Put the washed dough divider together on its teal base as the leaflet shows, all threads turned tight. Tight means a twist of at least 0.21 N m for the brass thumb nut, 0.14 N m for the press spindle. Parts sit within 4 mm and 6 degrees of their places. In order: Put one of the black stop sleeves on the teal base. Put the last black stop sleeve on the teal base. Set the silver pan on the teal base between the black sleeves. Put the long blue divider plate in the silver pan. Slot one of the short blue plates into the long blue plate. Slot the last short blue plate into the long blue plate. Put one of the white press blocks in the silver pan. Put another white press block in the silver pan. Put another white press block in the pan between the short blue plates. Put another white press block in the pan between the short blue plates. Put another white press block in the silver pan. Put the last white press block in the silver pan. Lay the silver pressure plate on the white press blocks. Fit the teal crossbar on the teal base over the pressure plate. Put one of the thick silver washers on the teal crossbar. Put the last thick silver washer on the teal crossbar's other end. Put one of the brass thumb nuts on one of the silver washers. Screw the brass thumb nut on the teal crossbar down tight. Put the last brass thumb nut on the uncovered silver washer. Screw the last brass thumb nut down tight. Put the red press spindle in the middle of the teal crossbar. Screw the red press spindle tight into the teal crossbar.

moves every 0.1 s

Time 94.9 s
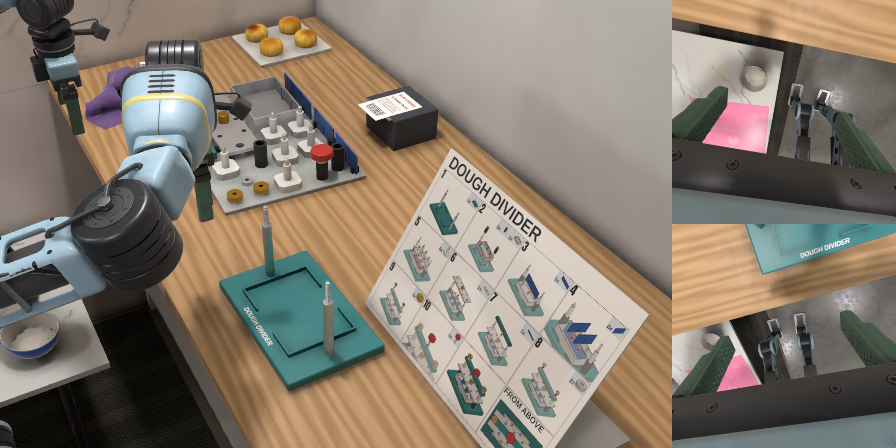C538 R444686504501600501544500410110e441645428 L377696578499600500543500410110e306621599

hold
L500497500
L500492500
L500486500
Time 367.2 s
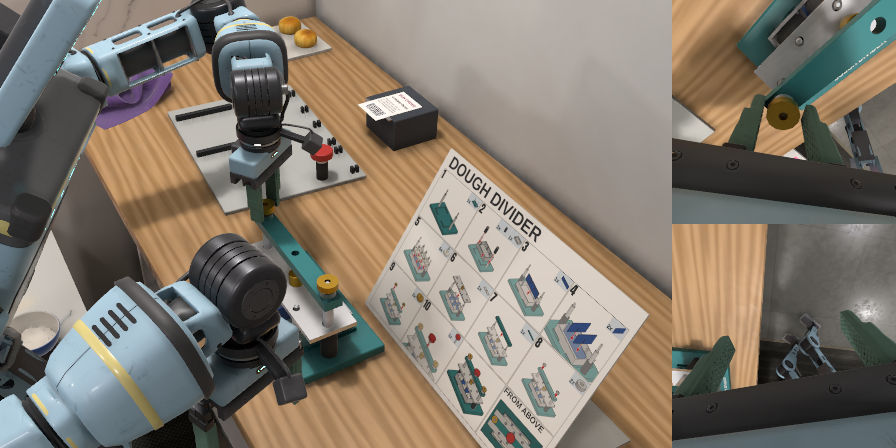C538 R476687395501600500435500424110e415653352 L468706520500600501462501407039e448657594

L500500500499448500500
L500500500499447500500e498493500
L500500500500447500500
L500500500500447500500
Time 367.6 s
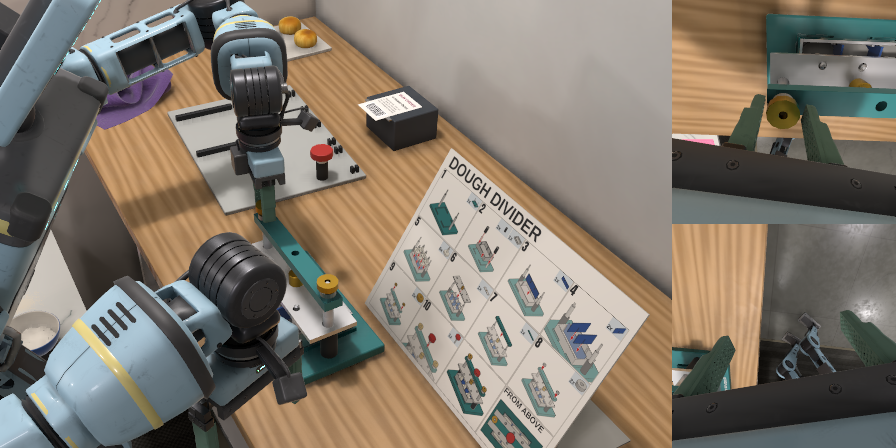C538 R476687395501600500435500424110e415653352 L468706520500600501539501408039e447654594

L500500500500448500500e499494499
L500500500500448500500
L500500500500447500500
L500500500499459500500e498495501
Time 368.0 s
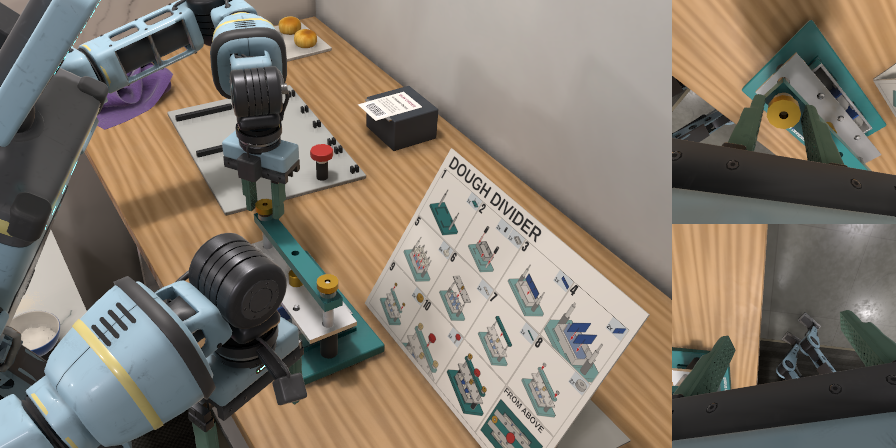C538 R476687395501600500435500424110e415653352 L468706520500600501589500454039e447652594

L500500500499480500500
L500500500500495500500
hold
hold
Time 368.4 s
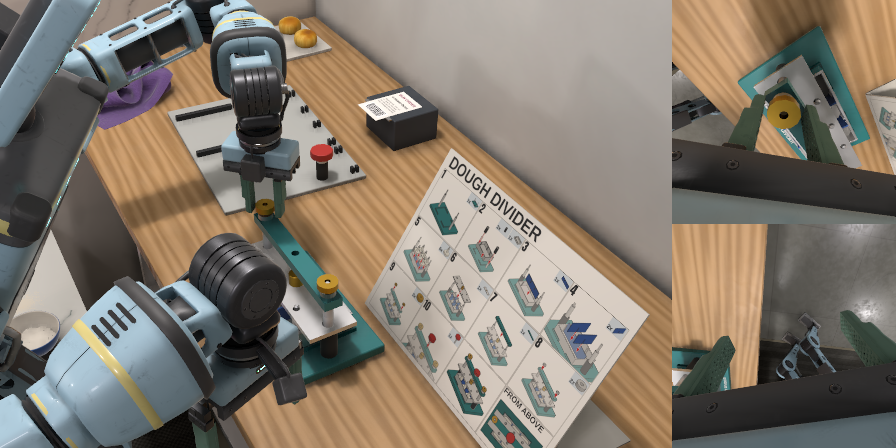C538 R476687395501600500435500424110e415653352 L468706520500600501595500470039e446651594

L500500500500500500461
hold
hold
hold
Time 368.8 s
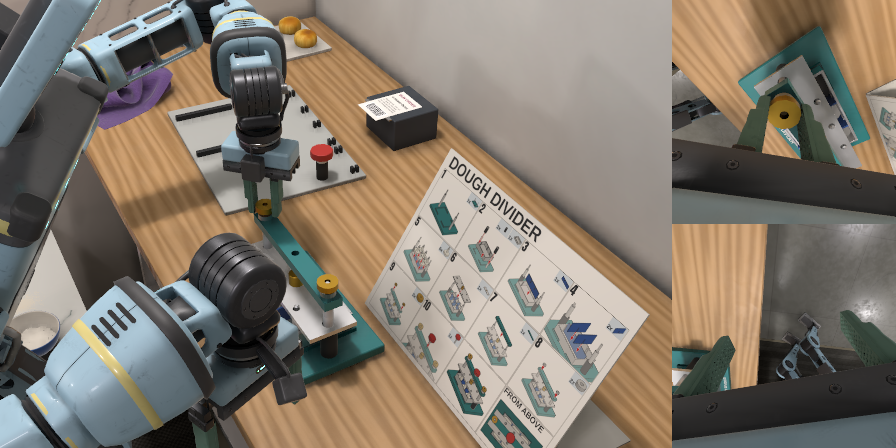C538 R476687395501600500435500424110e415653352 L468706520500600501595500470029e446651594

L500500500500512500500
L500500500500533500500
L500500500500548500500e501504500
L500501500500552500500
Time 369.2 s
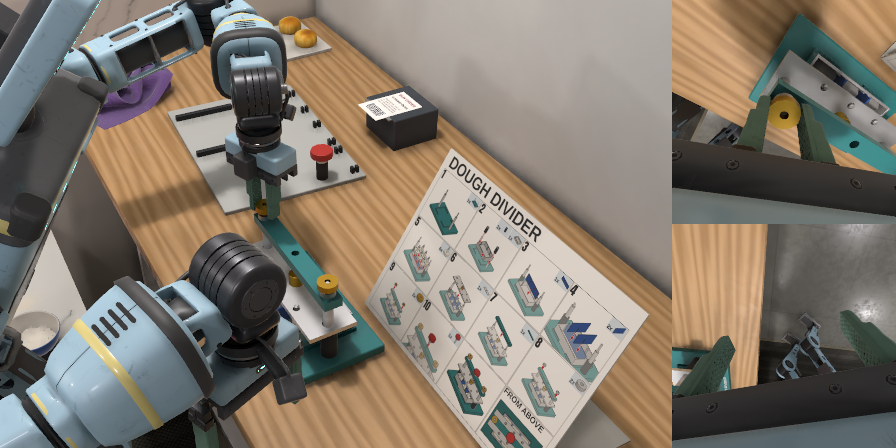C538 R476687395501600500435500424110e415653352 L468706520500600501575500434029e447653594

L500501500500553500500
L500501500500553500500
L500501500500553500500e501505500
L500501500500552500500
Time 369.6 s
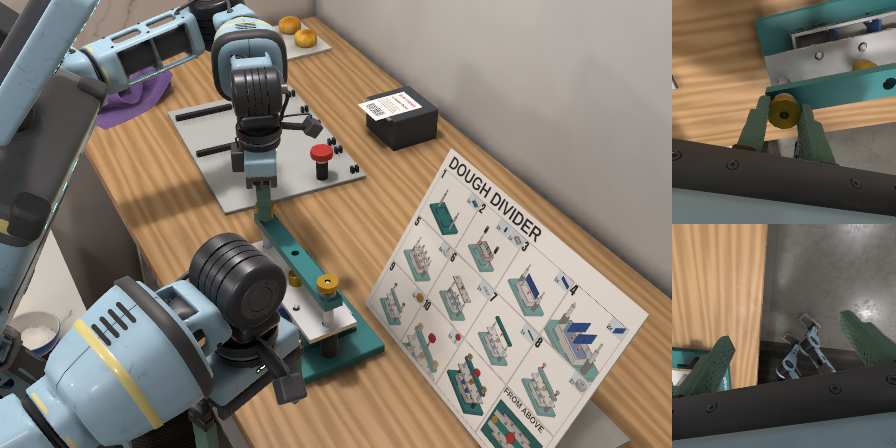C538 R476687395501600500435500424110e415653352 L468706520500600501497501400029e447655594

L500501500500553500500
L500501500500553500500e501504501
L500501499500553501500
L500501499500553501500
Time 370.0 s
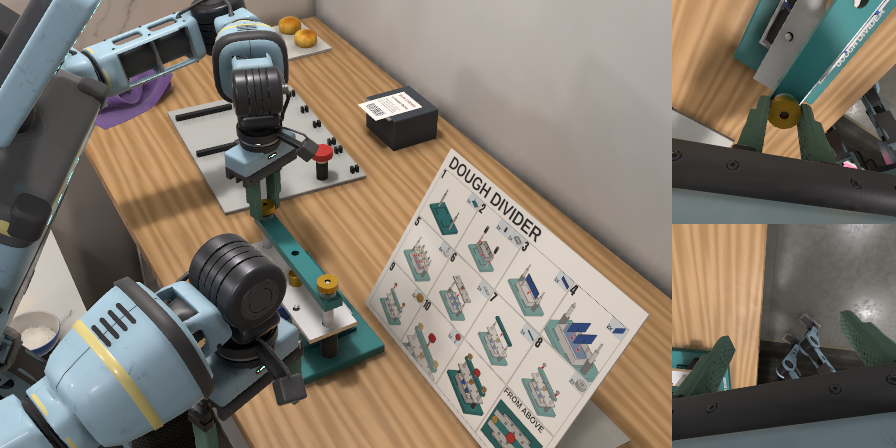C538 R476687395501600500435500424110e415654352 L468706520499600501427500432029e448658594

L500501499500552500500
L500501499499552500500e501505499
L500501499499553500500
L500501499500554500500
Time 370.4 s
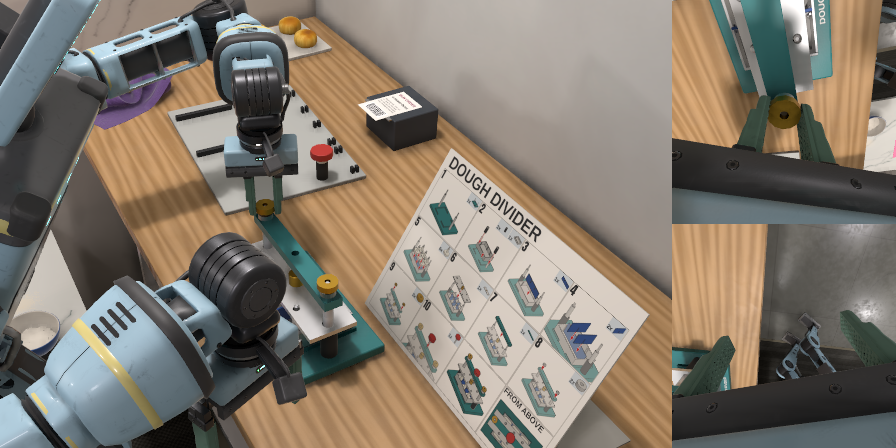C538 R476687395501600500435500424110e415653352 L468706520500600501400500504029e448660594

L500501499500553500500e501505500
L500501499500553501500
L500502499500553501500
L500501499500552500500e501504499
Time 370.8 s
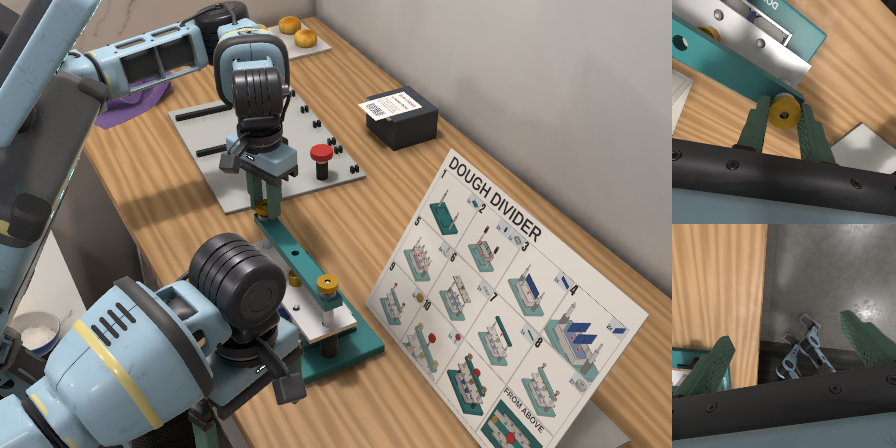C538 R476687395501600500435500424110e415654352 L468706520500600502432499573029e449663594

L499502499500552500500
L499502499500553501500e500502501
L499502499500554501500
L499502499500553500500
